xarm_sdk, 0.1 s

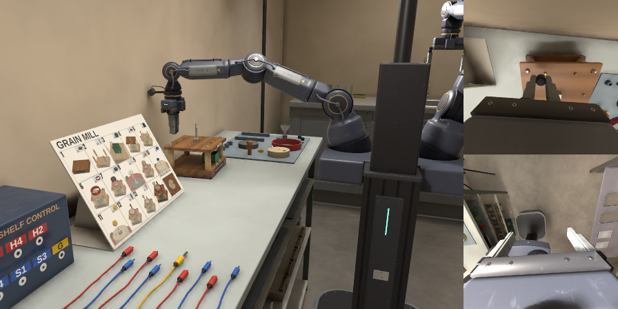R 402 -189 400, 0 0 -100, 0 -100 0, 110. L -121 792 172, 0 0 -100, 100 2 0, 19. Base. Camera -1413 76 474, 90 33 -27, 35 -94 0
right.set_servo_cartesian([402.2, -188.6, 399.6, -180.0, 0.1, -0.1])
right.set_gripper_position(850)
left.set_servo_cartesian([-121.5, 791.9, 172.0, -179.9, 0.2, 91.3])
left.set_gripper_position(147)
base.move(0.0, 0.0, 0.0)

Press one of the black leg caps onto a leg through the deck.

right.set_servo_cartesian([401.9, -188.7, 399.7, -180.0, 0.0, -0.1])
left.set_servo_cartesian([-150.7, 791.6, 167.7, -179.9, 0.1, 91.4])
left.set_gripper_position(67)
base.move(0.1, 0.0, 0.0)
